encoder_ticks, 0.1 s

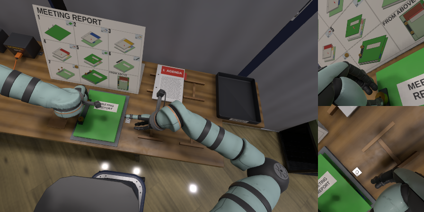R joints 56 65 -53 127 -112 72 -43, 397 -79 117, 0 94 -34, 0 -34 -94, 81, tips 13 -10 103, 18 89 104, 3 90 105. L joints 101 49 -107 119 -158 92 -80, 478 136 58, 0 0 -100, -92 -40 0, 15, tips 13 -28 103, 18 -54 104, 4 -57 104. Torso joints 219. Base. Camera 212 -136 679, 43 -5 -90, 12 -99 12
2684,2791,1450,3490,771,2866,1559,81,13,-10,103,18,89,104,3,90,105,3196,2608,826,3406,247,3099,1137,15,13,-28,103,18,-54,104,4,-57,104,219,0,0,2048

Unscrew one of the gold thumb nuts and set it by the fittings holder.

2684,2791,1450,3490,771,2866,1559,81,13,-10,103,18,89,104,3,90,105,3184,2600,821,3398,236,3095,1146,27,13,-20,104,18,-59,105,4,-59,105,219,0,0,2048
